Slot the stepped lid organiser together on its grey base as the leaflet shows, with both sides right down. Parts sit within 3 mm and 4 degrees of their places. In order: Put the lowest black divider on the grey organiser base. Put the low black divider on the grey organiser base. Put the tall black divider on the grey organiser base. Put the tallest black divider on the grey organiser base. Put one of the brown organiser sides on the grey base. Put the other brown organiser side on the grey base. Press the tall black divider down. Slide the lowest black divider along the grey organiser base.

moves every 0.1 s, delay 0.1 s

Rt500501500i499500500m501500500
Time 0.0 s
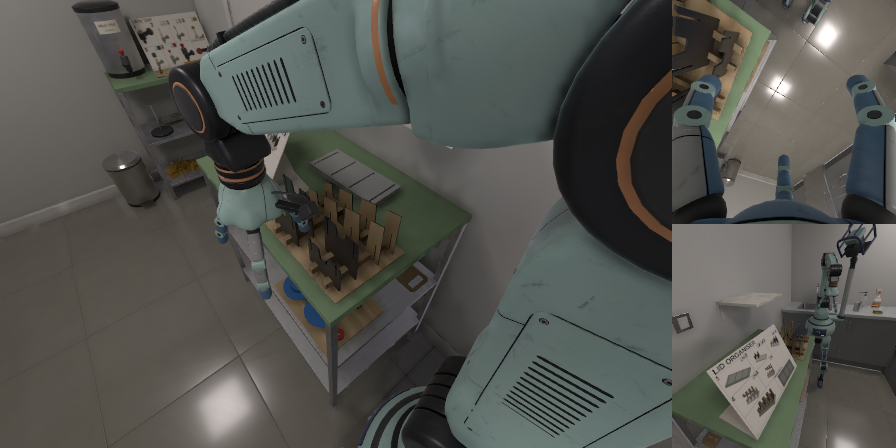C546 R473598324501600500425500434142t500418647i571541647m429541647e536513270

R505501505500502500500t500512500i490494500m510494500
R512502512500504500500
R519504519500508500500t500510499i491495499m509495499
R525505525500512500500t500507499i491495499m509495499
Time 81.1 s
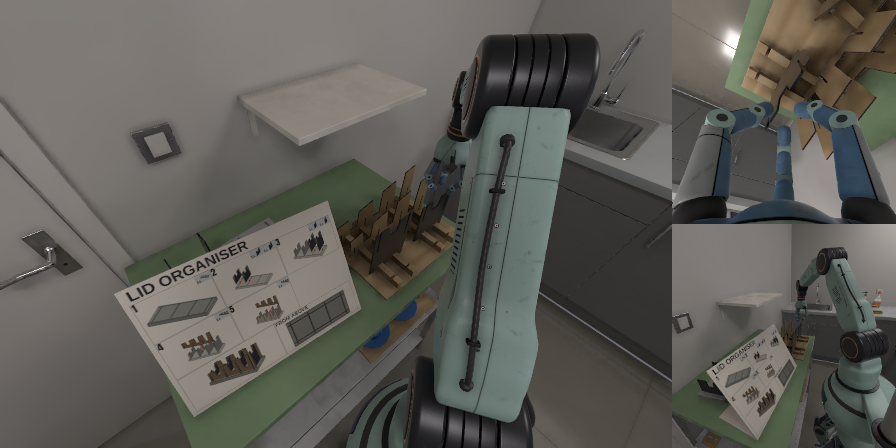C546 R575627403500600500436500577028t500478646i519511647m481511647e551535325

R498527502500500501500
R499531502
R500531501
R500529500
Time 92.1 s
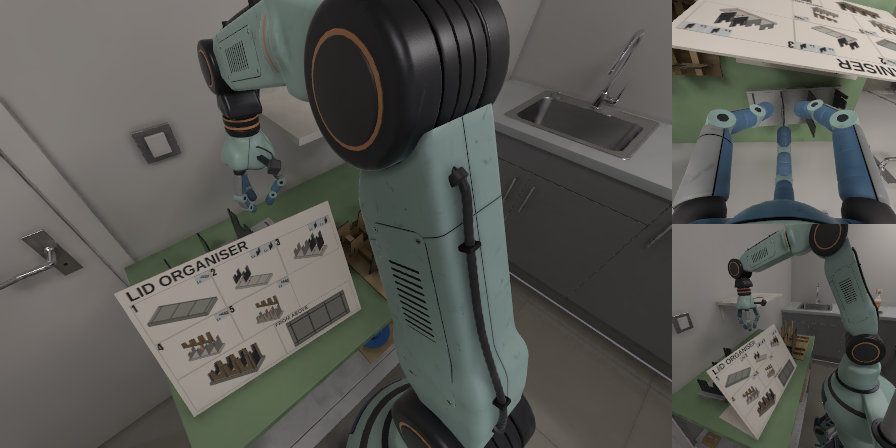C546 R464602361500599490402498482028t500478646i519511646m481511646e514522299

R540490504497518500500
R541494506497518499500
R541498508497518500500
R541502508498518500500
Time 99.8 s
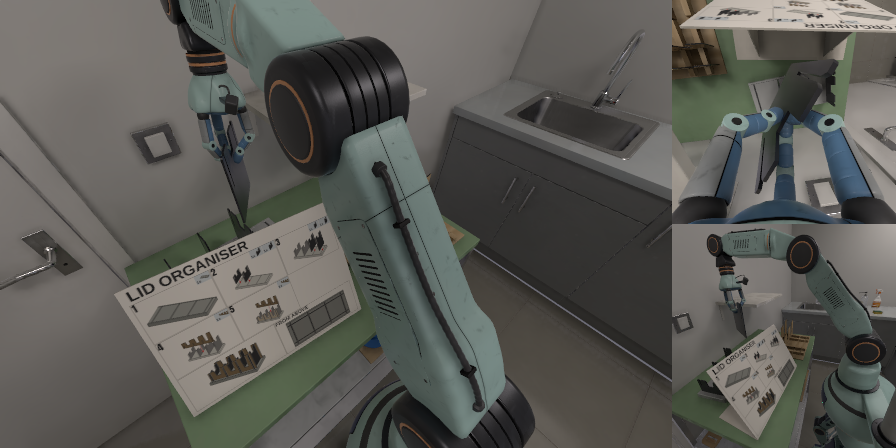C546 R450585371504599483401502489000t500491645i506505644m497505645e501535314

R493537521502482500500
R497540522502482500500
R503542522501482500500
R506545523501482500500
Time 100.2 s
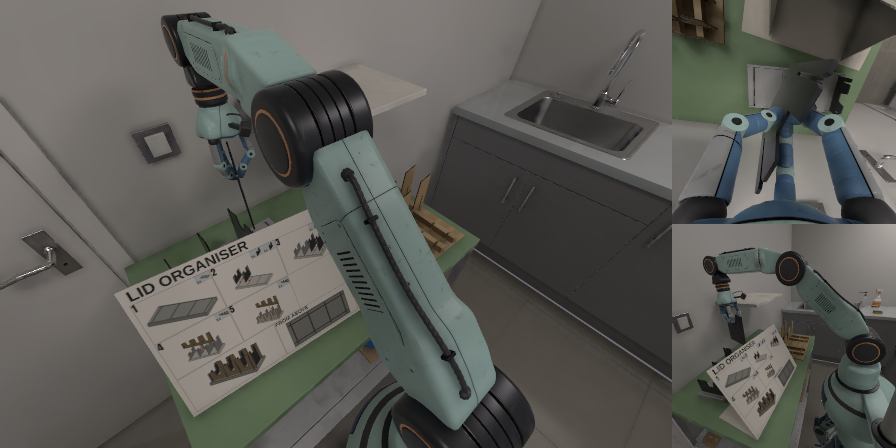C546 R447602380508599486408503462000t500491645i506505644m497505645e496544321

R510545524502483501500
R513545523502484501500
R515542521501487500500
R515536518501490500500
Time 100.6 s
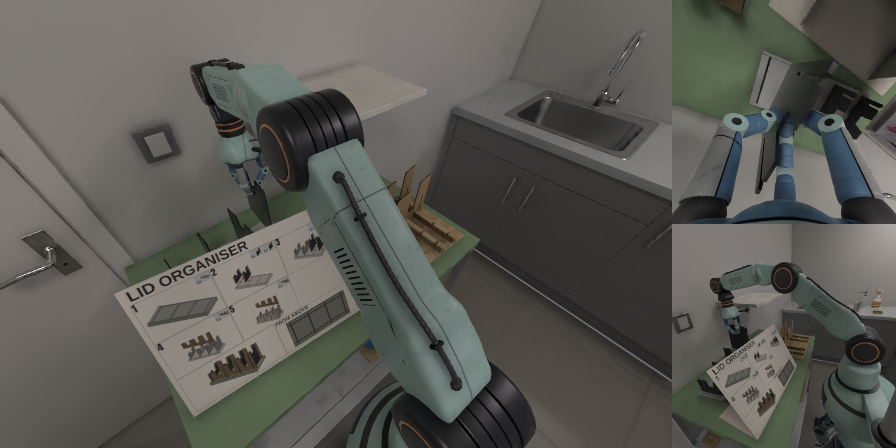C546 R451622390511599490421502439000t500491645i506505644m497505645e495550327

R511528514501493500500
R508520508501496500500
R504510504
hold
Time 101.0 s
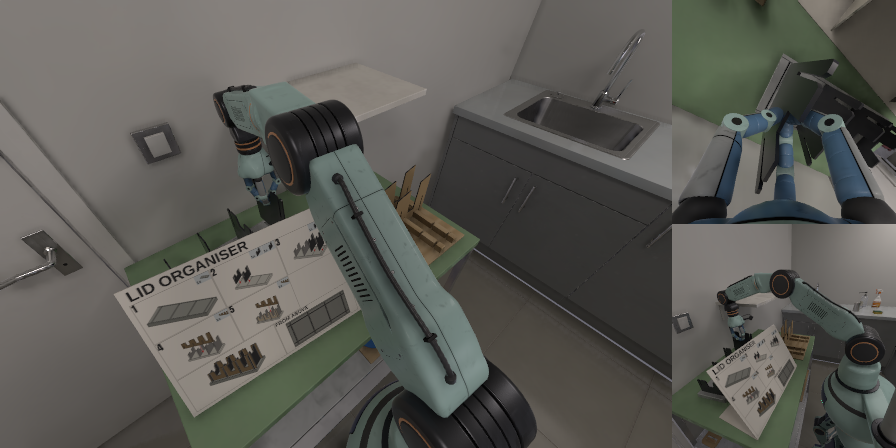C546 R456635396512599492428503430000t500491645i506505644m497505645e496555331

hold
hold
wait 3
R502503501499502502500
R504507503498503503500
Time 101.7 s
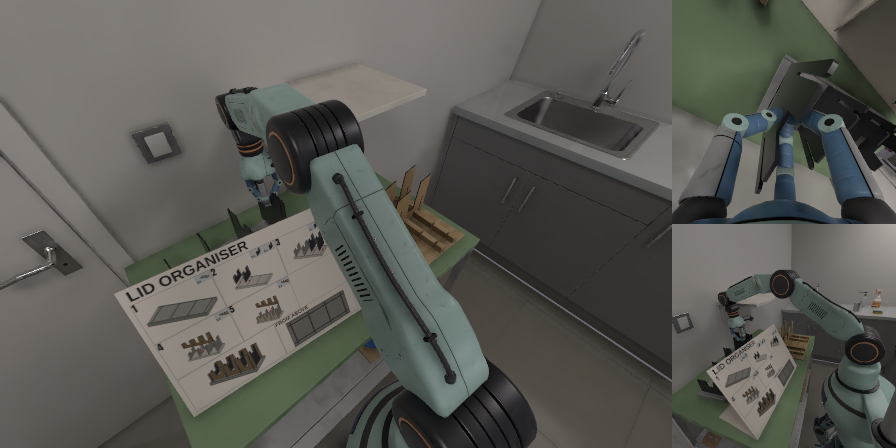C546 R456636397512599492428503430000t500491645i506505644m497505645e496555331

R503508503498503502500
R501508501
R501506498500500500500
R502504497
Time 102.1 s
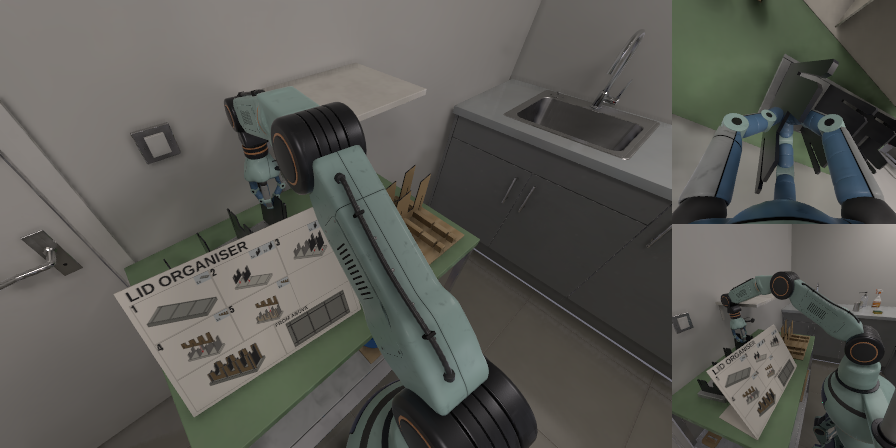C546 R457639397509599489426499433000t500491645i506505644m497505645e497556333

R500503500499500499500
R498506502498500498500
R496510504497500497500
R495512505496500496500
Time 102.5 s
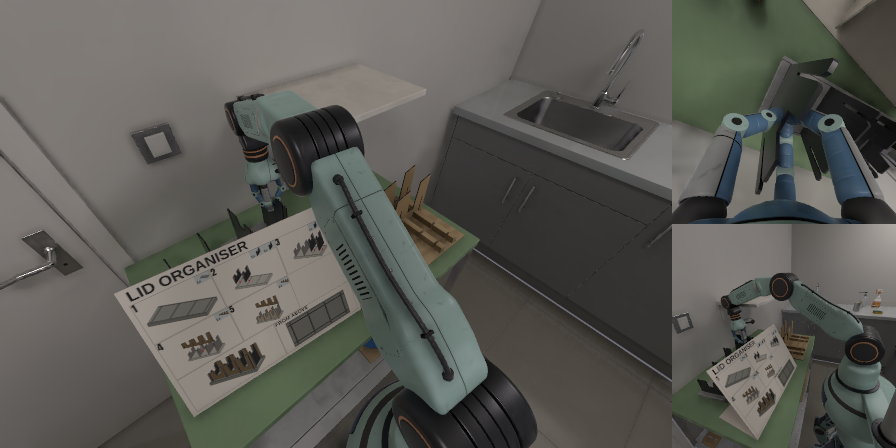C546 R457641397510599488426500433000t500491645i506505644m497505645e496558334

R497509504
R499504501
hold
hold
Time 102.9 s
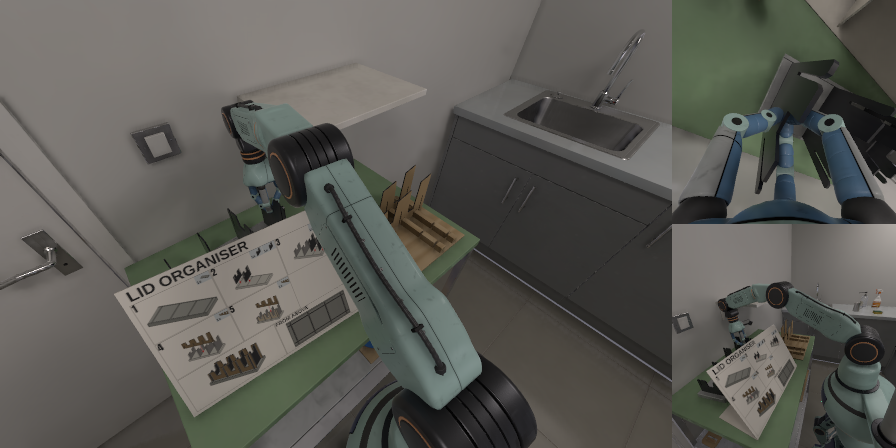C546 R456644399514598485426500433000t500491645i506505644m497505645e493565337

R501502500t500524484i474484477m527482474
R501500500t500509496i490494494m510493493
Rt500499500i501500500m499500500
Rt500497500i502502500m498501500
Rt500496500i504502500m496502500
R500499500t500489500i508504501m488505500
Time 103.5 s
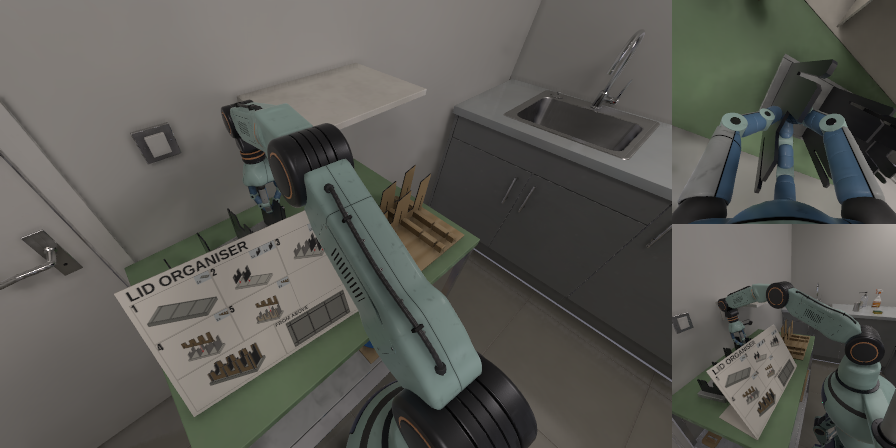C546 R456644399514598485426500433004t500488646i508506644m495506646e493565337

R500491500t500488500i509504502m486506501
R500483500t500493500m490504501
R498477497500499500500t500499500i504502501
R495474492499497499500i503501501
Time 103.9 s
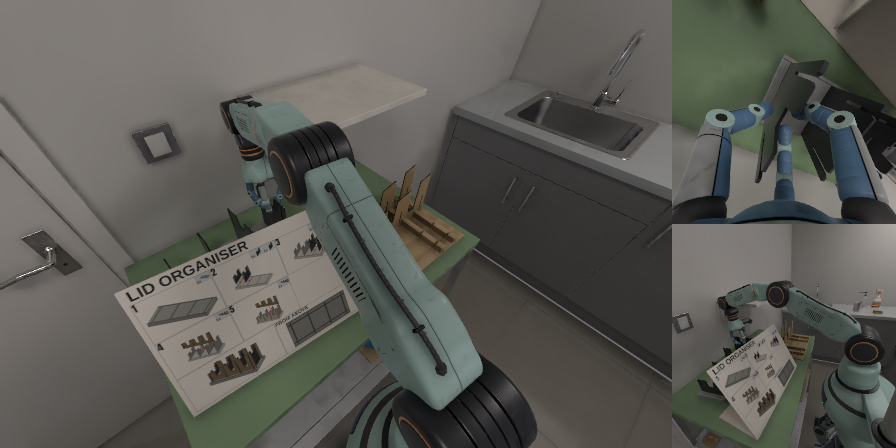C546 R456640399514598485426500433026t500477646i516510646m482511646e494564336

R492469482498495499500
R491465472497493499500
R495462465496491498500
R501462462495490498500
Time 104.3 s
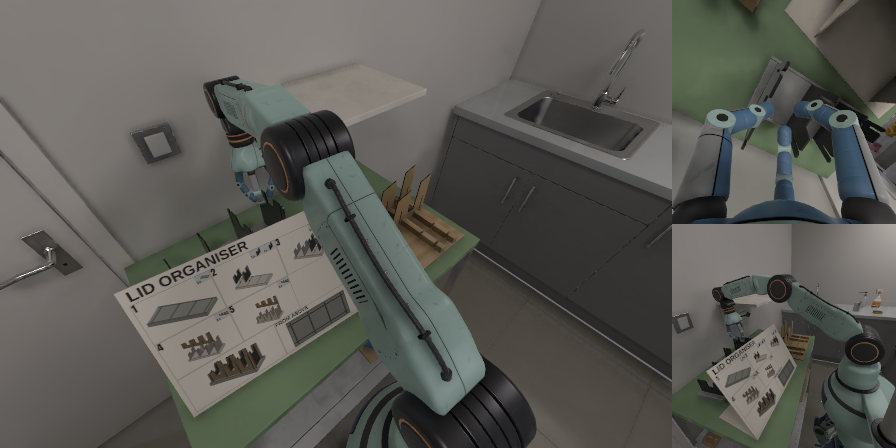C546 R453627391516597483431499428028t500478646i519511647m481511647e493557331

R510464461494488498500
R519466462494487497500
R528468464494486497500
R534473469494486496500
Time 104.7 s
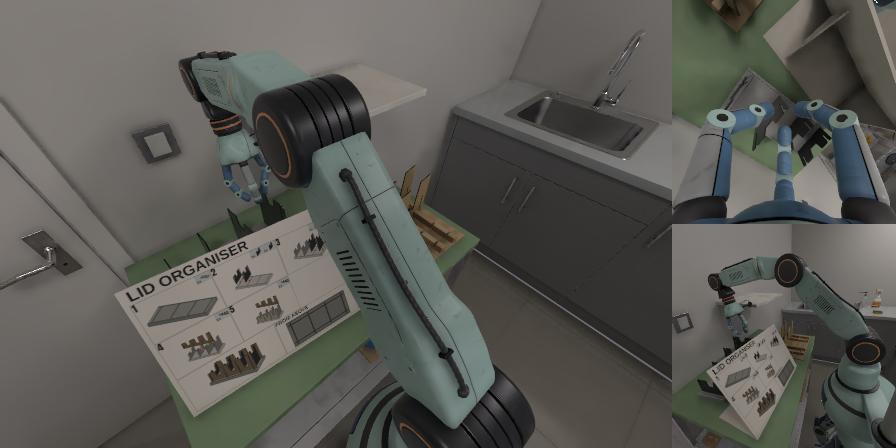C546 R457611375522595480444495417028t500478646i519511647m481511647e497542319

R541477474494485495500
R545480479494484494500
R549484484495484494500
R552488489496483493500
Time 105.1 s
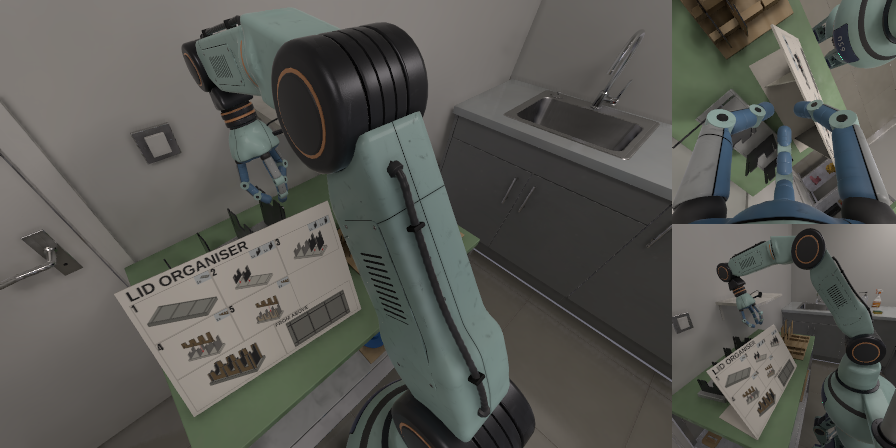C546 R474600363533592479464491407028t500478646i519511647m481511647e506529308

R554492495497482493500
R552496500499482493500
R553499505500482492500
R552502510501482492500
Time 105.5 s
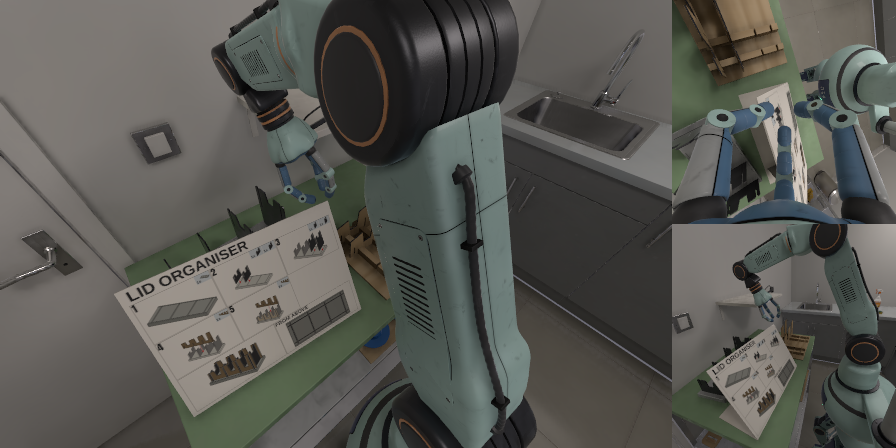C546 R498596360546588485489490401028t500478646i519511647m481511647e516521299

R551506515502482492500
R548509519503482493500
R545512523504481494500
R543515527504481494500
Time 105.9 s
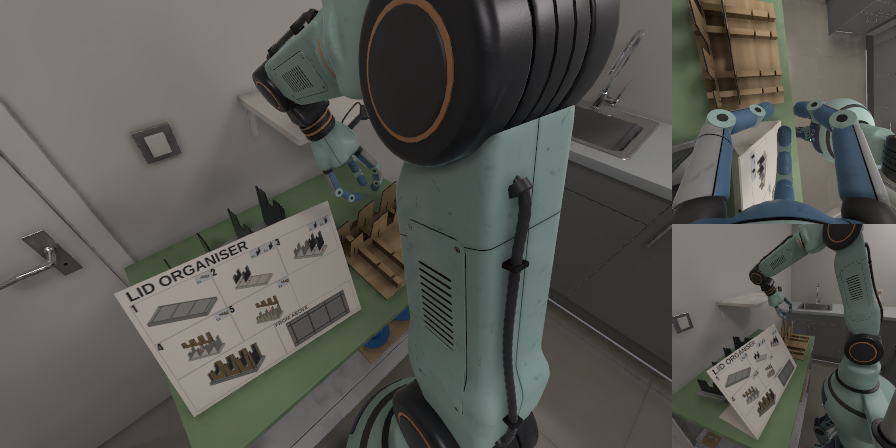C546 R520598366557582501514492401028t500478646i519511647m481511647e523518293

R541518531505482494500
R537522535506482495500
R532525537506483496500
R528526538505484497500
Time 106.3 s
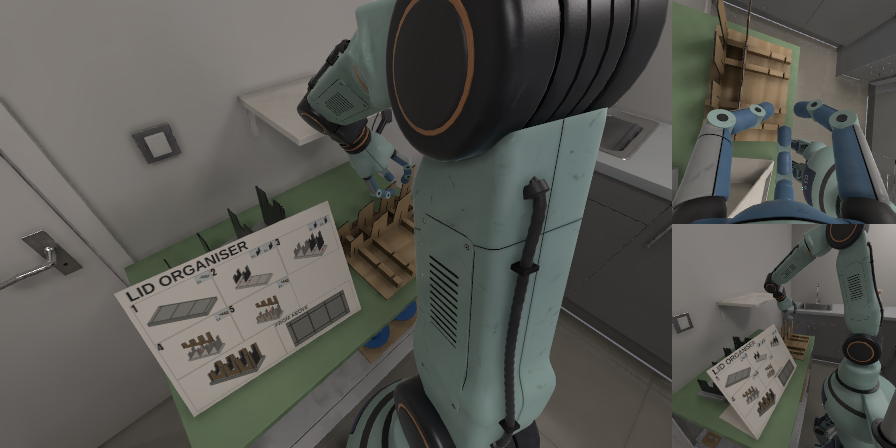C546 R538606380560577522539495408028t500478646i519511647m481511647e526518294

R523530541505485497500
R518533540505487498500
R512534535504490498500
R508533528503492498500
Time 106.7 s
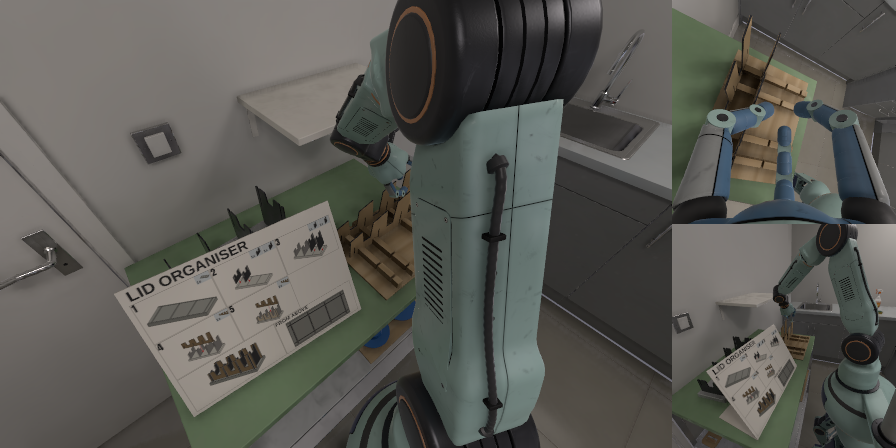C546 R548618397556573538557499418028t500478646i519511647m481511647e527522304

R504527518502495499500
R502520509502497500500
R500511504
hold
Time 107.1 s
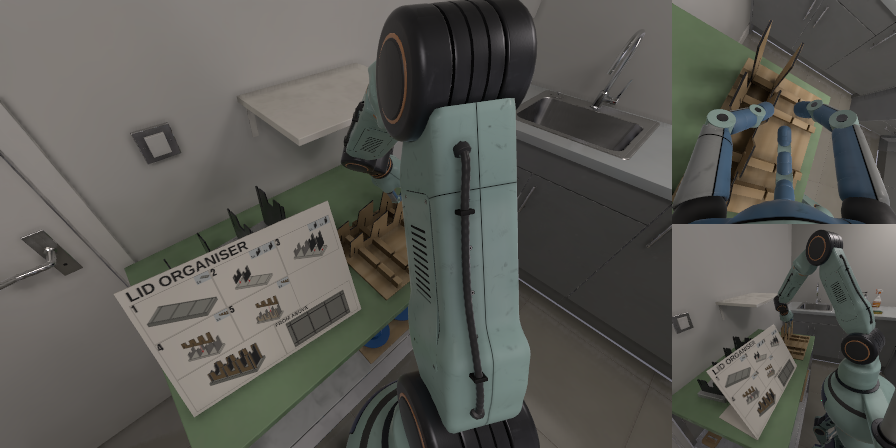C546 R550630406555571545564500423028t500478646i519511647m481511647e526527314

R500501500
hold
hold
hold
R502509501
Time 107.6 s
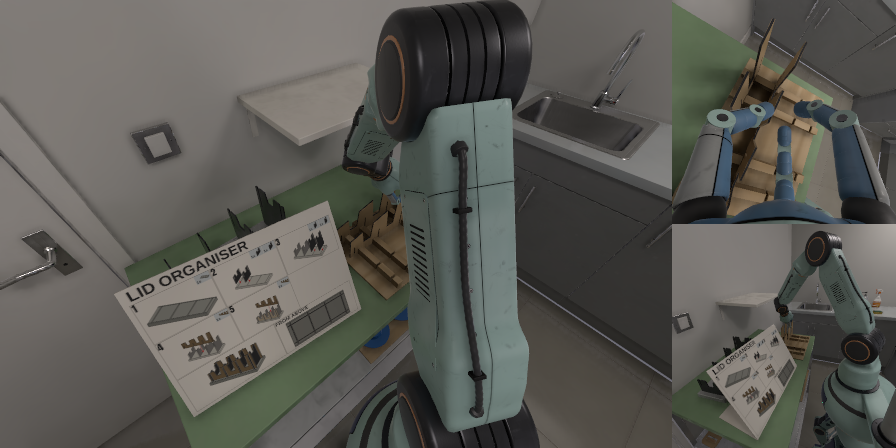C546 R550631406554571545564500423028t500478646i519511647m481511647e526527315

R503520501
R502527502499499500500
R501529502
R500525501
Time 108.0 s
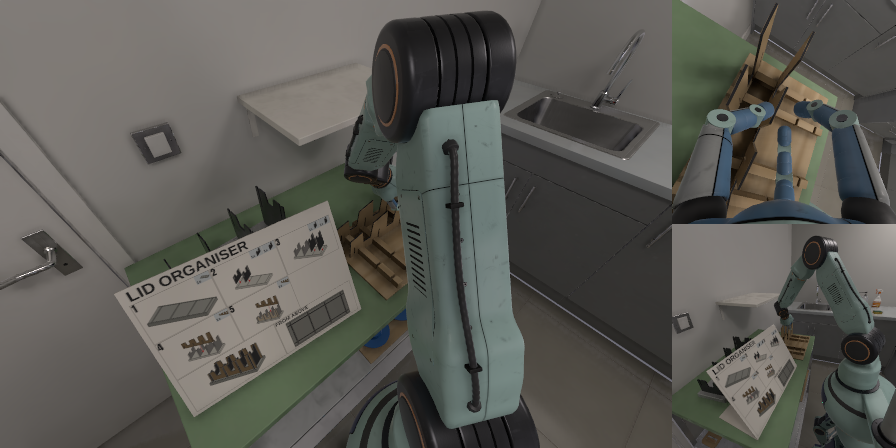C546 R550638407554571545564500423028t500478646i519511647m481511647e525530319

R499517501
R499508500
hold
R500500500
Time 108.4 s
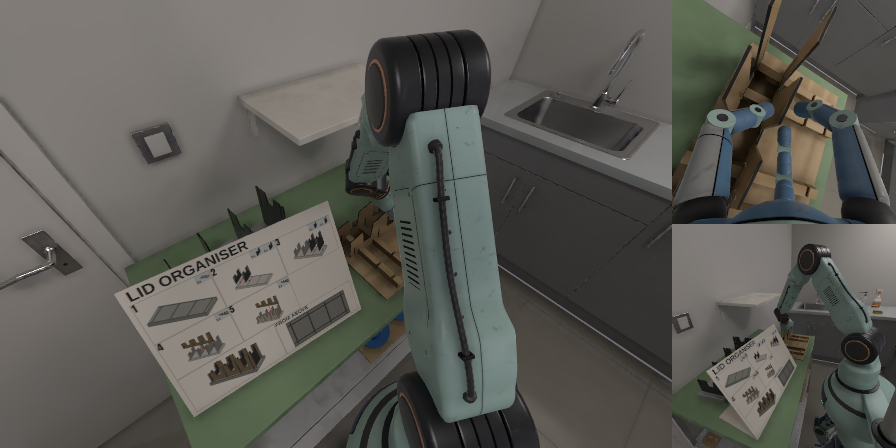C546 R550646407554571545565500424028t500478646i519511647m481511647e525534324

hold
Rt500504500i495498500m504497500
R500502500
R500503500t500504500i495497500m504497500
Rt500504501i495497500m504497500
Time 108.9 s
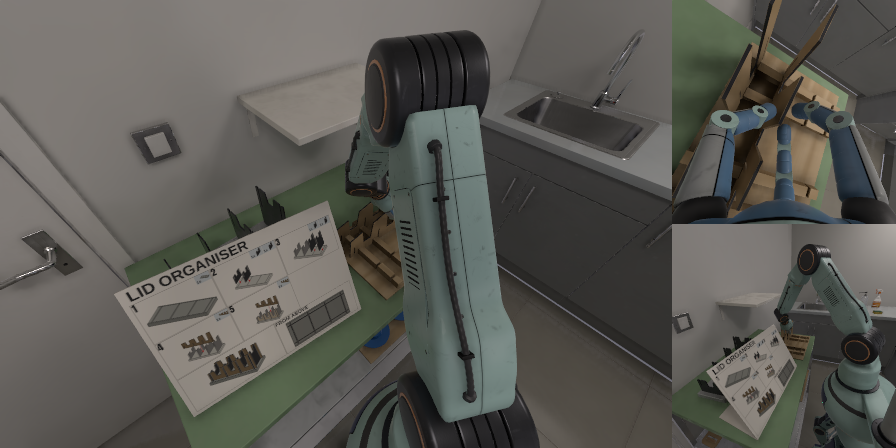C546 R550647407554571545565500424020t500482646i515509647m484509647e524534324

Rt500504501i495497500m504497500
Rt500505500i495497500m505497500
Rt500506500i495497500m505497500
Rt500506500i495497500m505497500
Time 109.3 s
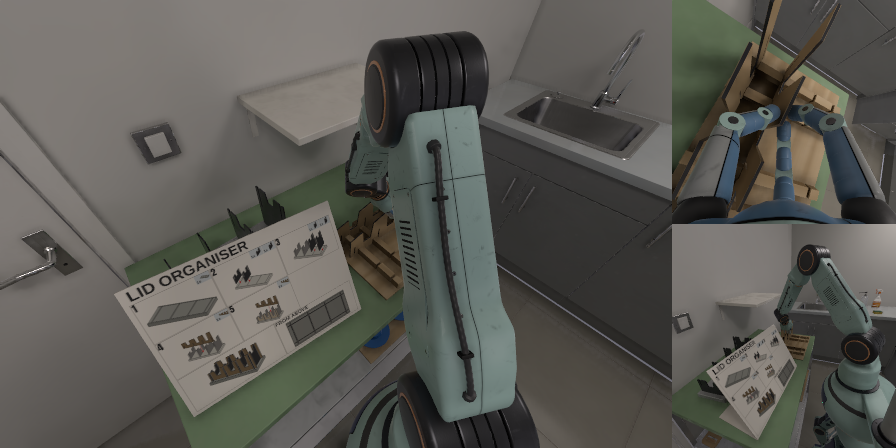C546 R550647407554571545565500424009t500487647i510506647m489506647e524535325

Rt500500499i495497499m505497499
Rt500507496i491494495m508495495
Rt500520488i477486482m522486483
Rt500532478i468480467m532481468
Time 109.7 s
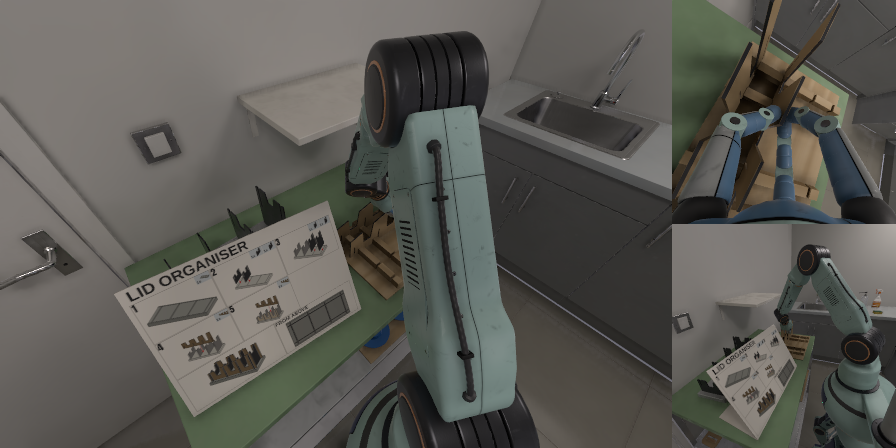C546 R550647407554571545565500424002t500488647i506504647m493504646e524535325

Rt500533475i466478462m534479464
Rt500532476i466479462m535479463
R500498500m534479464
R500491500t500531477
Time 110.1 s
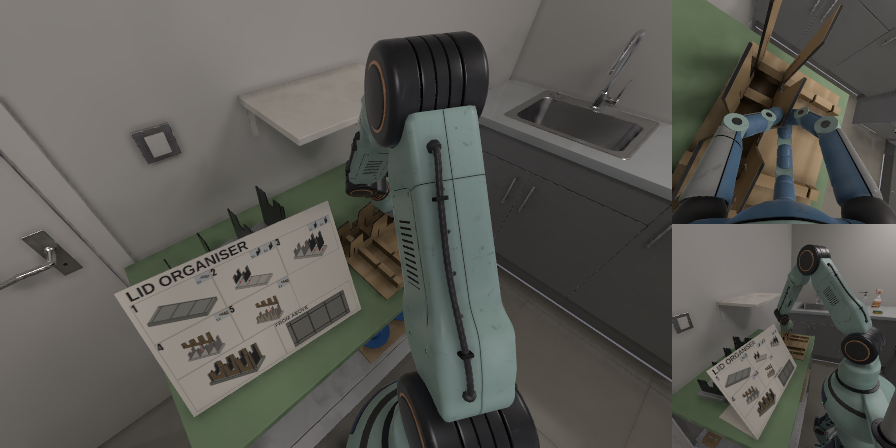C546 R550647407554571545565500424000t500491646i504504645m495504645e524535325

R500483500
R501478498
R503474494
R507471483
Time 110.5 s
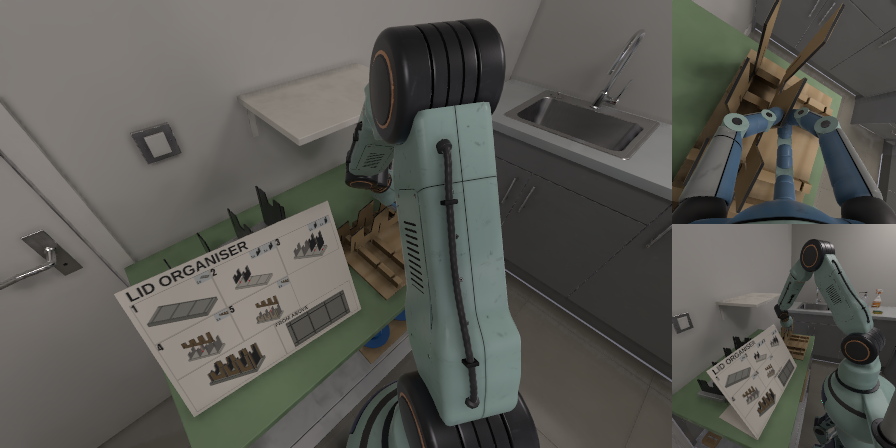C546 R551639406554571545565500424000t500491646i504504645m494504645e525531321

R510468473
R508465466
R503464461
R496463460500500500500
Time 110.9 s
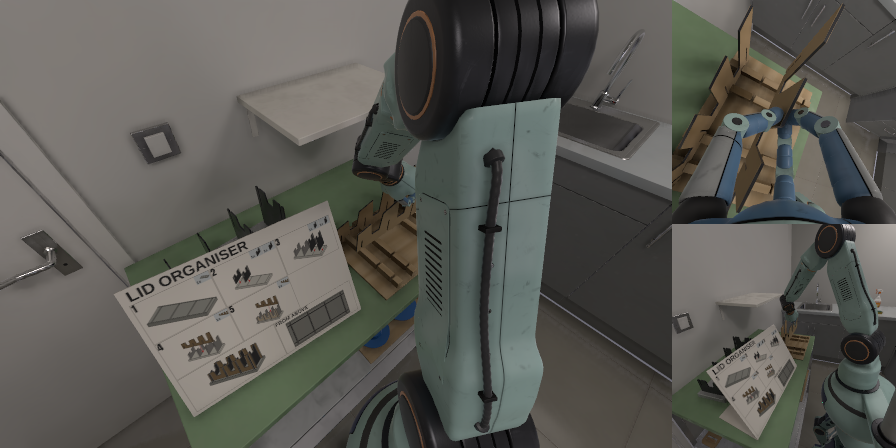C546 R554625394554571546565500424000t500491646i504504645m494504645e528522305

R491462461
R485463462
R479464464
R473465466
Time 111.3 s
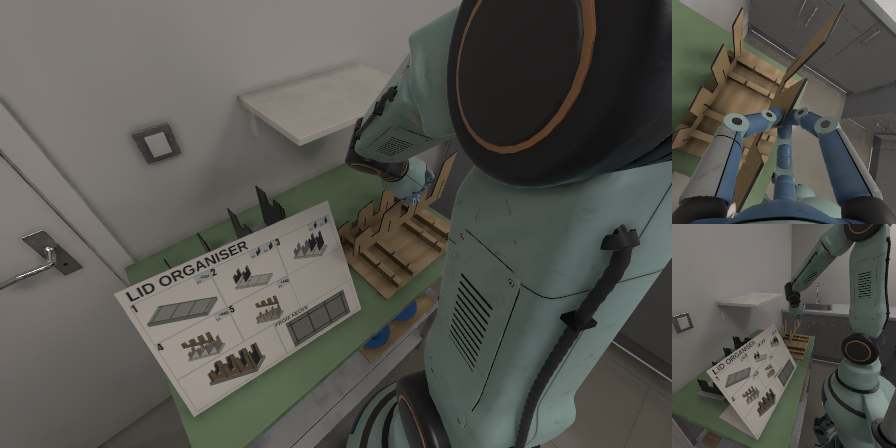C546 R549608377553571547565501424000t500491646i504504645m494504645e531514282

R470467469
R466468473
R462468475500500501500
R459470477
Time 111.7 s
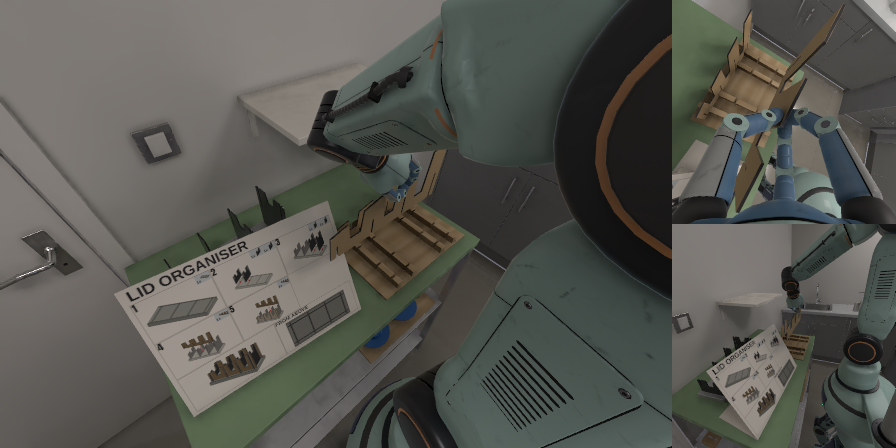C546 R536594364553570547565501424000t500491646i504504645m494504645e537512266

R456472479499500500500
R454475483499499500500
R451476485
R450478487
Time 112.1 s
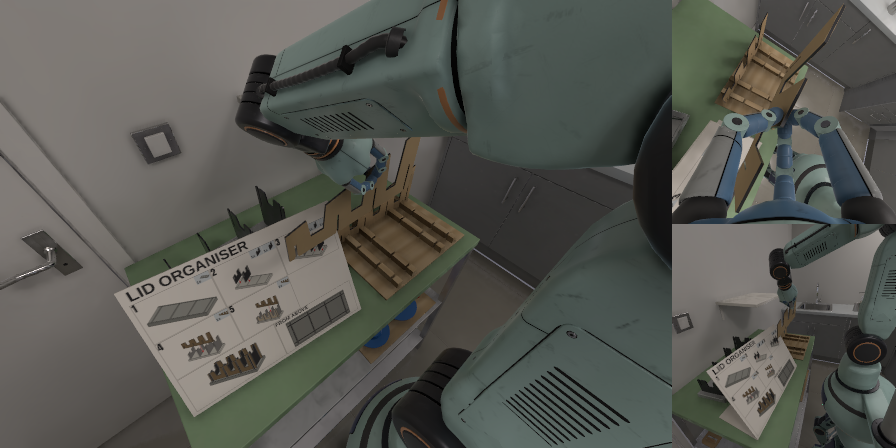C546 R517582355552571548566501425000t500491646i504504645m494504645e541512264

R449480490499499500500
R447482494
R447485496
R444488498500499500500
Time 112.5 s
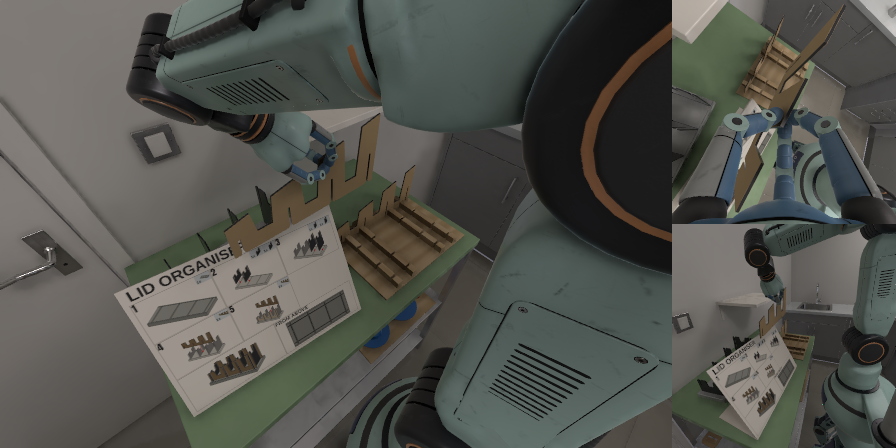C546 R495573351552571548567501426000t500491646i504504645m494504645e534513272

R443491502
R444496506500499500500
R445501509500499500500
R447508513500498500500i466478463
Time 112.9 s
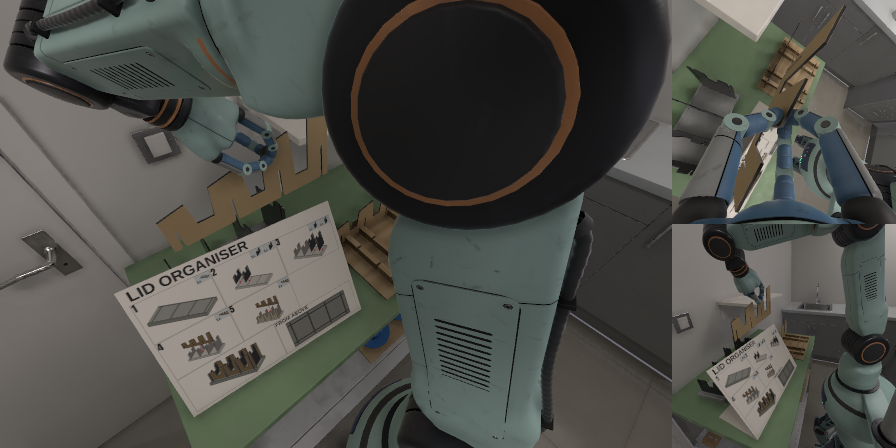C546 R470570352552571548568501427000t500491646i504504645m494504645e517516281

R451515517
R457525521
R464534523500499500500
R476542521500498500500
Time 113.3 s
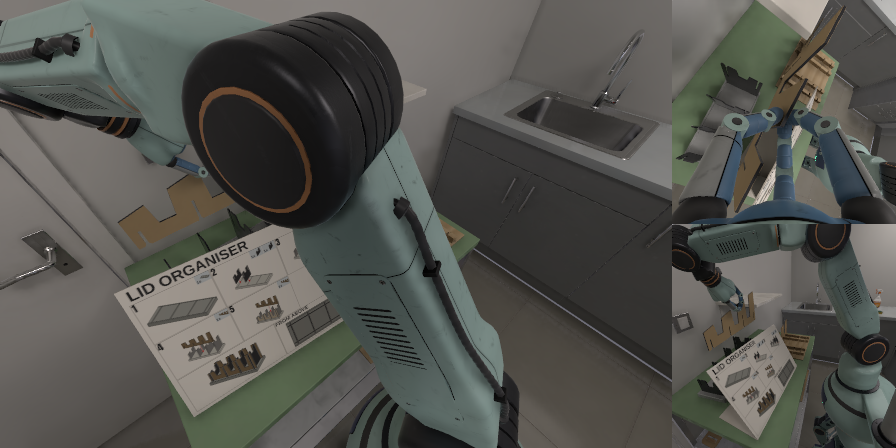C546 R451578360551571548569500427000t500491646i504504645m494504645e498525290

R485547519
R493544513
R497537507
R499528503
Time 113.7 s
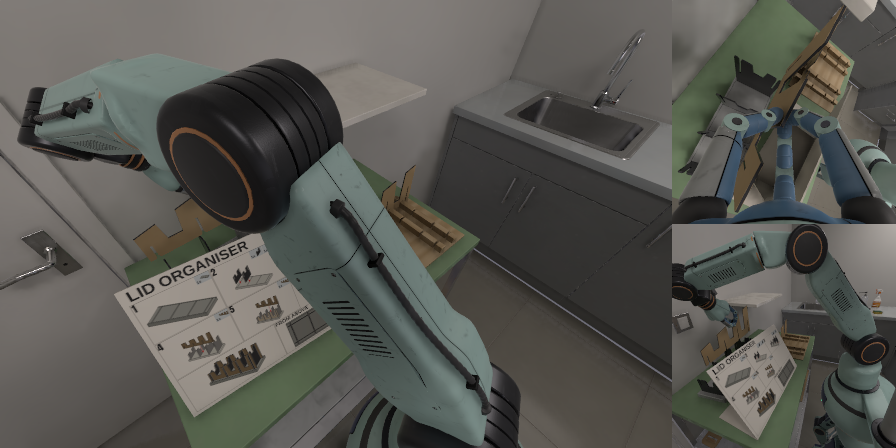C546 R445597367551571549570500428000t500491646i504504645m494504645e488533296

R500516501
R500508500
hold
hold
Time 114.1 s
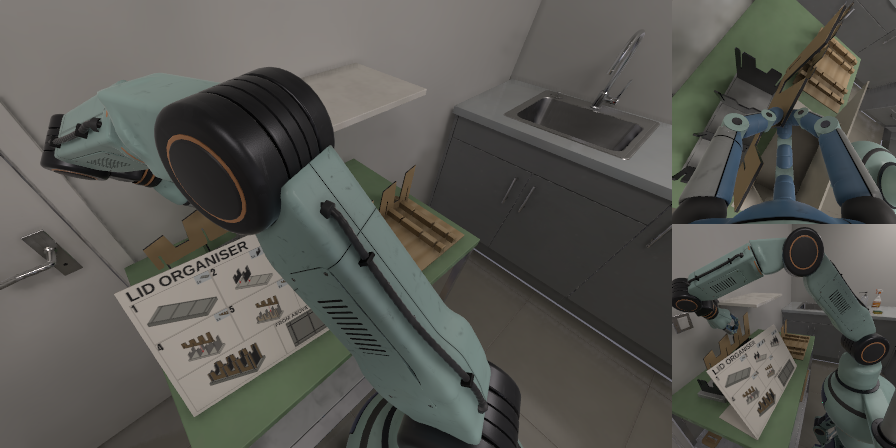C546 R444604368550571549570500428000t500491646i504504645m494504645e486535297

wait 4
R501501502499499499500
R502502503498498499500
R503503503498497499500
R503504502498498500500
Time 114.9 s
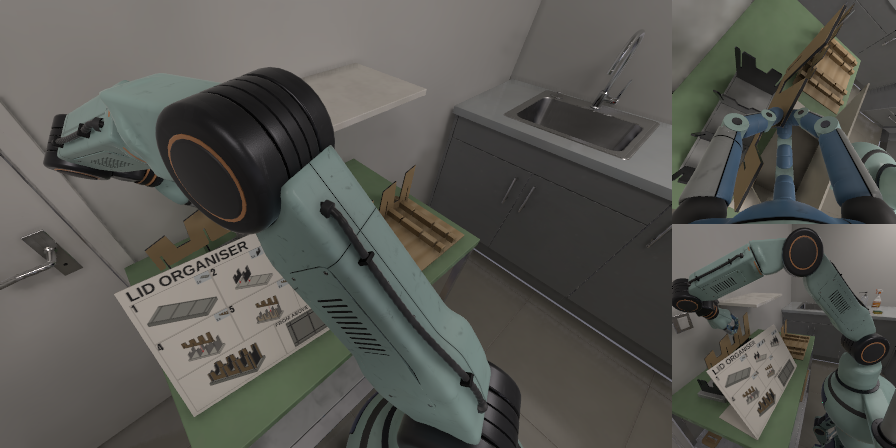C546 R445604368550571549571498430000t500491646i504504645m494504645e487535298

R501506501
R500507500
R500511500
R500515500
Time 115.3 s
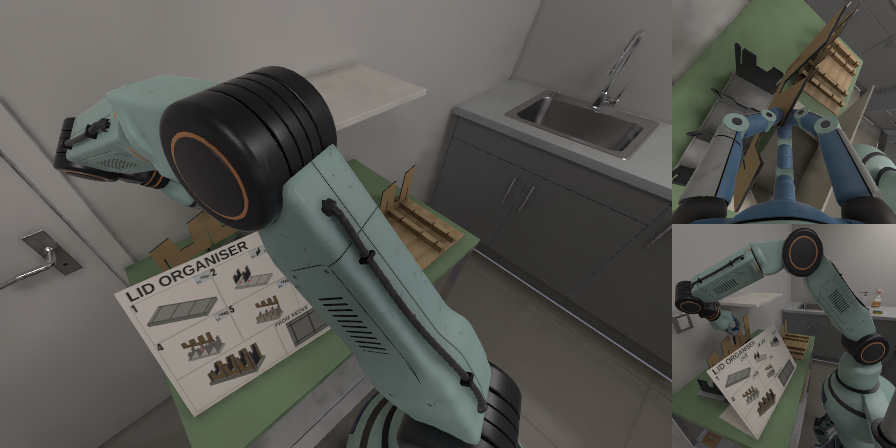C546 R445607369550572548572497431000t500491646i504504645m494504645e487535298

R500518500
R500520500
R500522500
R500521499
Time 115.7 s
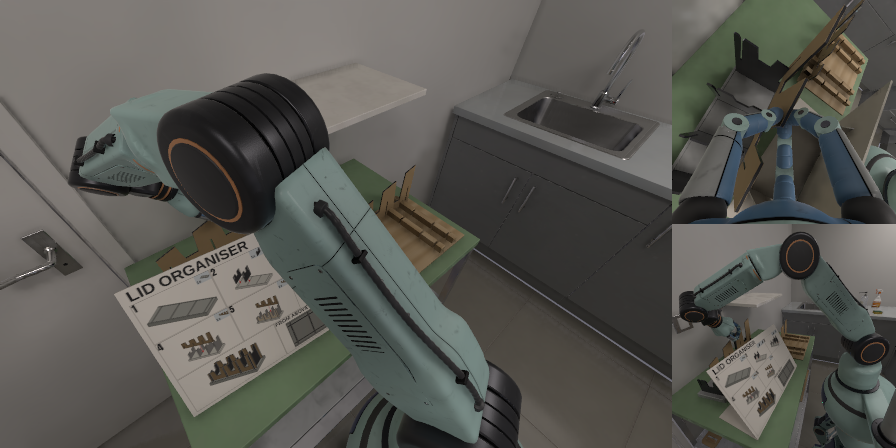C546 R445615369550572549572497431000t500491646i504504645m494504645e485537299

R500521499
R500521500
R500521500
R500521500
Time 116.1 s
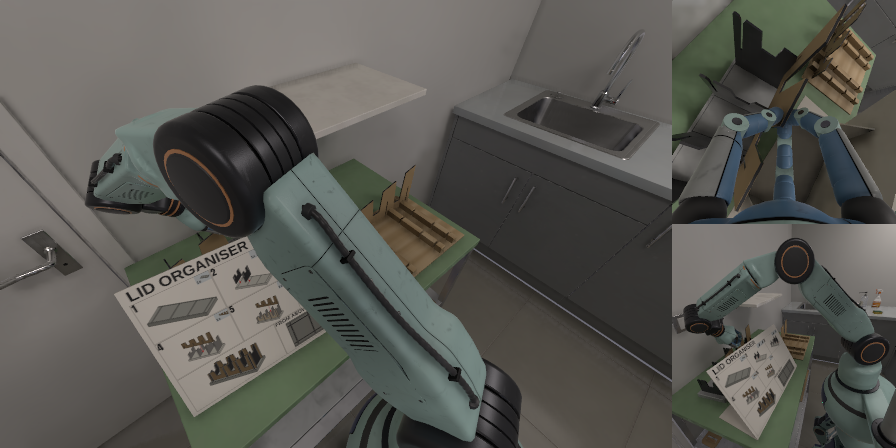C546 R445624369550572549572497431000t500491646i504504645m494504645e482540301

R500521500
R500521500
R500521500
R500520500
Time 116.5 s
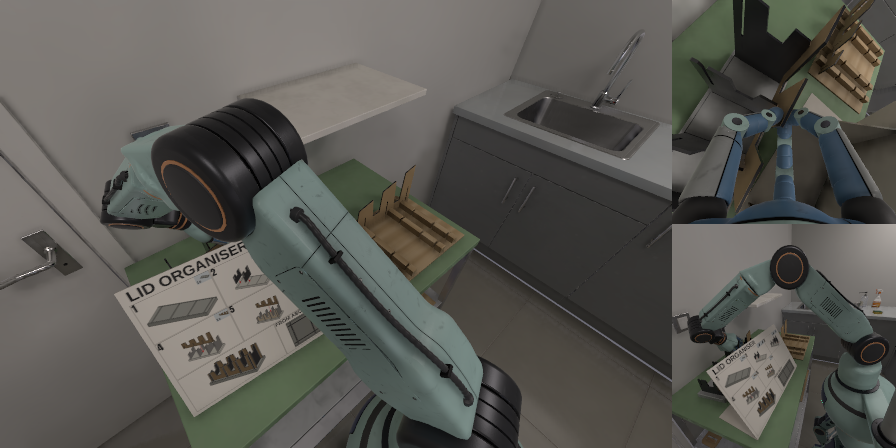C546 R445634369550572549572497431000t500491646i504504645m494504645e479544302

R500516500
R500512500
R500510500
R500509499
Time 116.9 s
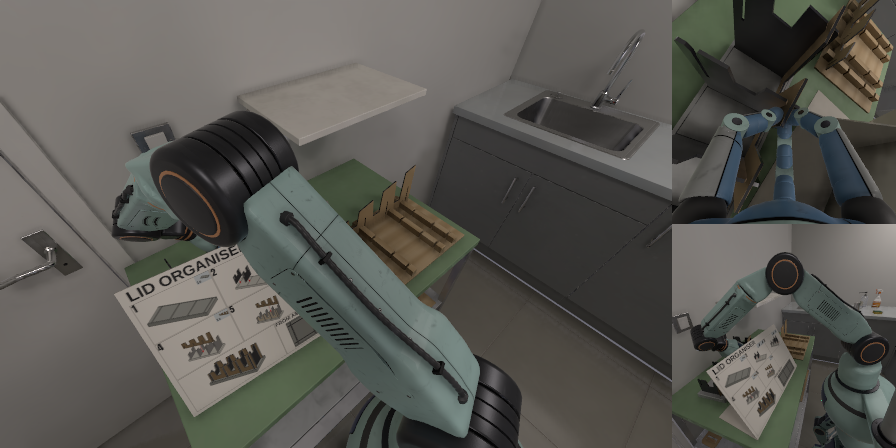C546 R445641369550572549572497431000t500491646i504504645m494504645e477547304

R500505499
R501502500
hold
hold
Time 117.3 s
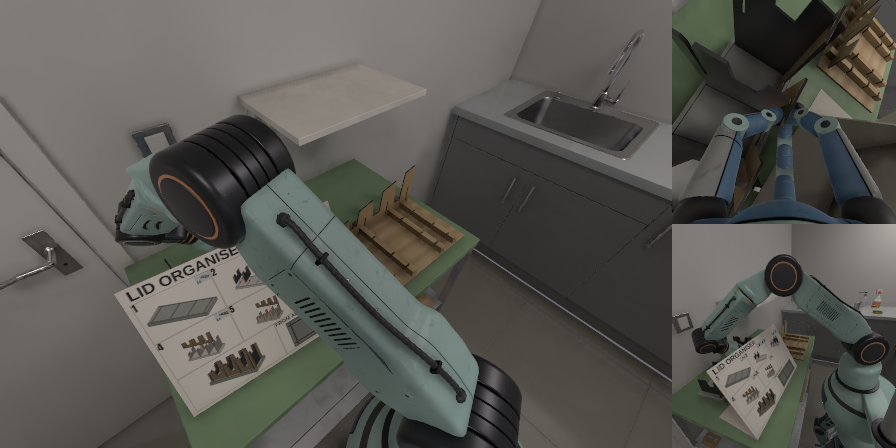C546 R445643369549572549572497431000t500491646i504504645m495504645e476548304

R501501500t500517490i480487484m520488485
R500500500t500499500i499500500m501500500
Rt500498500i502501500m498501500
Rt500496500i503502500m497502500
R501500501t500491500i510505500m491505500
R500499500t500488500i511505501m490505501
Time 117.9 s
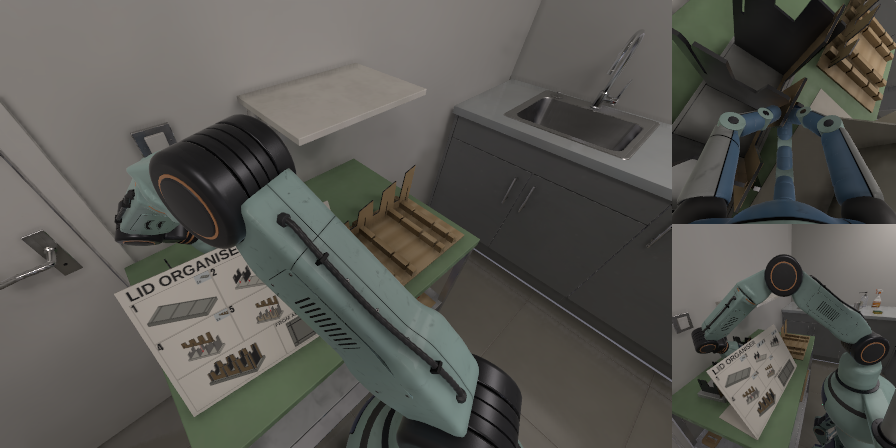C546 R445643369549572549572497431006t500487646i507506646m492506646e476548304

R496493496t500492500i512505501
R492486493500500499500t500498500i512504502m495502501
R494478493i509503501
R499471496i502500500
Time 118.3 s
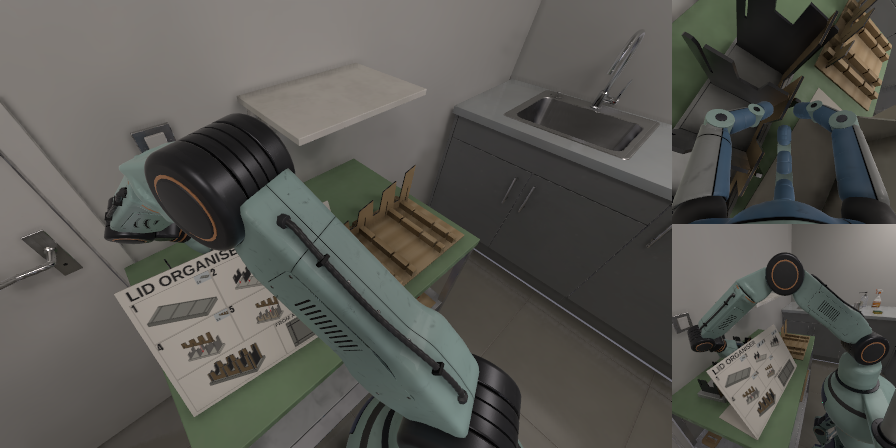C546 R443639367550572549572496431028t500478646i519511646m482511647e476547303

R505460498
R511453499i498499500m499500500
R518452499501500499500
R525452498502500498500
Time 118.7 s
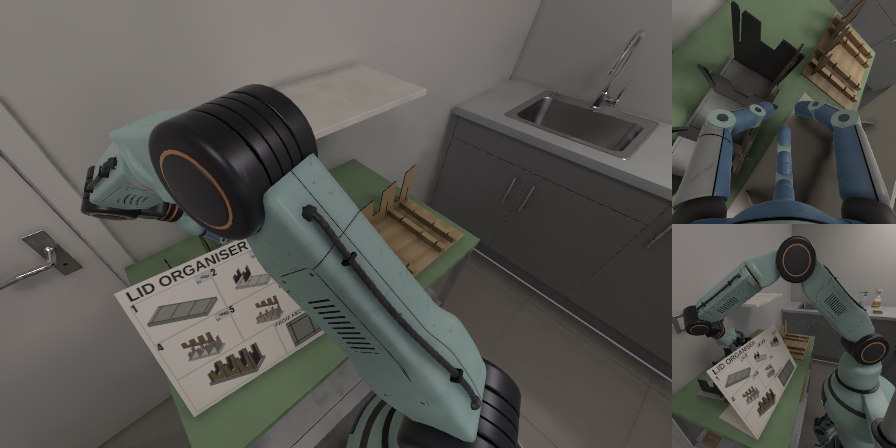C546 R446621366550572549572497431028t500478646i520511646m481511647e483539299

R532456498502501498500
R537461498502502498500
R542467498502502498500
R546473498502501498500
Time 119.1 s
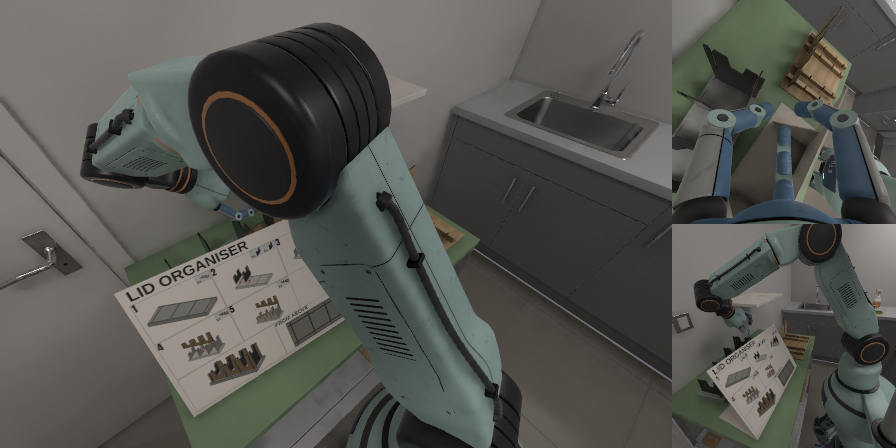C546 R461602365552569551572497430028t500478646i519511646m481511647e496528294

R549480498502501498500
R552487499502502498500
R553494501
R554501503501502499500
